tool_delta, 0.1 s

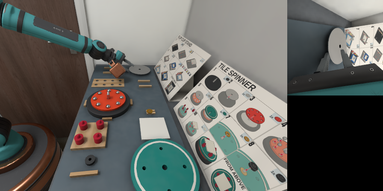R -60 374 811, 81 53 25, 51 -85 16, 36. Base. Camera 422, 4 59 81, 100 -7 0

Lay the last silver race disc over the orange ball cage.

R500500502500500500464 B500500500
